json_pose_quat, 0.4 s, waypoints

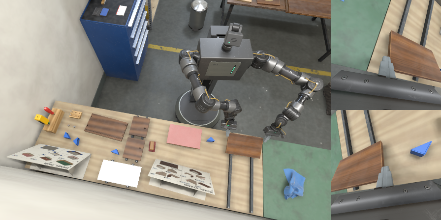R 533 78 101, 54 10 -83, -21 -95 -25, 0. L 573 358 101, 49 -24 -84, -7 -97 24, 0. Base. Camera 954 -408 1518, -40 1 -92, -1 100 1
{"right": {"position": [0.533, 0.078, 0.101], "rotation": [0.090, -0.948, 0.135, -0.273], "gripper": 0.000}, "left": {"position": [0.573, 0.358, 0.101], "rotation": [0.127, 0.959, -0.002, 0.255], "gripper": 0.000}, "base": [0.000, 0.000, 0.000]}

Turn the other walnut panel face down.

{"right": {"position": [0.575, 0.077, 0.157], "rotation": [0.098, -0.919, 0.122, -0.361]}, "left": {"position": [0.615, 0.345, 0.157], "rotation": [0.152, 0.927, -0.010, 0.343]}}
